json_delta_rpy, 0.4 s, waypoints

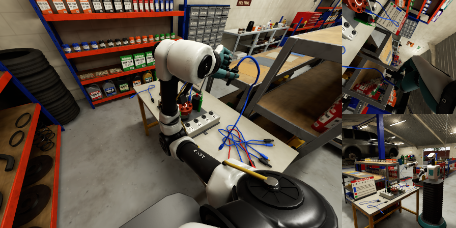R 297 -408 481, -37 -87 -34, 92 -39 0, 5, tips 15 34 123, 15 64 125, 6 45 62, -10 43 56, -22 42 51. Base. Head -30 42. Camera 77 -45 651, 62 -37 -69, -50 -87 1

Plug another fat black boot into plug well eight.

{"arm": {"position": {"x": 1.3, "y": 0.4, "z": 0.2}, "rotation": {"roll": -0.1, "pitch": 0.0, "yaw": 0.0}, "grip": 0.00, "thumb": {"thumb_x": 4.9, "thumb_y": 38.0, "thumb_z": -21.0}, "index": {"index_x": 8.8, "index_y": -42.2, "index_z": -24.9}, "ring": {"ring_x": -0.1, "ring_y": 0.3, "ring_z": -0.2}, "little": {"little_x": 0.4, "little_y": -0.2, "little_z": 0.7}}}
